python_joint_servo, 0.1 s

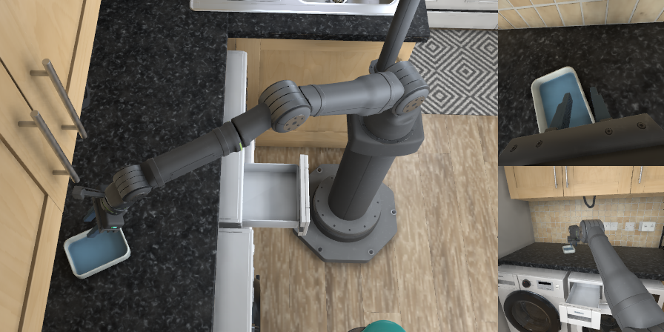R joints 62 70 24 -7 48 -168, 429 -824 56, 20 -59 -78, -95 -33 0, 36. Camera 918 -422 1427, -44 0 -90, -2 100 1
arm.servo_j([1.087, 1.224, 0.414, -0.129, 0.837, -2.937])
arm.gripper.move(0.036)

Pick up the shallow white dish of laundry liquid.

arm.servo_j([1.088, 1.260, 0.395, -0.130, 0.819, -2.935])
